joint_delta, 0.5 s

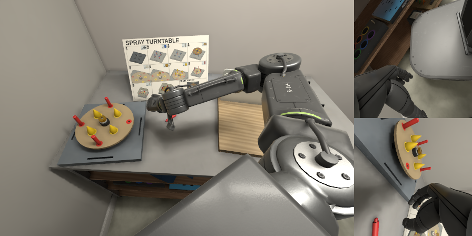R joints 83 58 -102 128 27 -63 34, 498 -189 922, 37 -39 -84, 72 70 0, 27, tips 12 20 104, 20 60 105, 5 60 105, -9 34 55, -18 33 50. L joints 13 35 -105 61 -12 -19 64, 110 257 432, -30 35 -89, -57 68 46, 81, tips 13 10 103, 18 -89 104, 3 -90 105, -11 -90 102, -24 -88 86. Torso joints 712. Base. Head -32 52. Camera 116 -40 1376, 52 -33 -79, -53 -85 0

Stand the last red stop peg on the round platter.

R471539528436604537623500t500500500i500500500m500500500r500500500l500500500 L501503499505501497499500 T499 B500500500
